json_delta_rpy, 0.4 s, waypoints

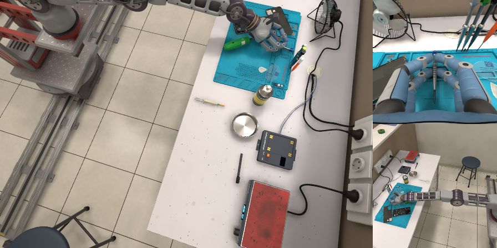R 1332 117 30, 88 0 -48, -1 -100 -1, 1, tips 18 -9 145, 18 7 144, -18 9 146, -18 -10 146. Base. Camera 1138 -539 773, -11 27 -96, 96 29 -3

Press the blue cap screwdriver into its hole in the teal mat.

{"arm": {"position": {"x": 0.8, "y": -0.8, "z": 0.3}, "thumb": {"thumb_x": 0.0, "thumb_y": 1.4, "thumb_z": -0.9}, "index": {"index_x": 0.0, "index_y": -1.5, "index_z": -1.0}, "middle": {"middle_x": 0.0, "middle_y": -5.0, "middle_z": -2.3}, "ring": {"ring_x": 0.0, "ring_y": 6.2, "ring_z": -2.1}}, "base": {"forward": 0.0, "left": -0.3, "turn_left": 0.0}}
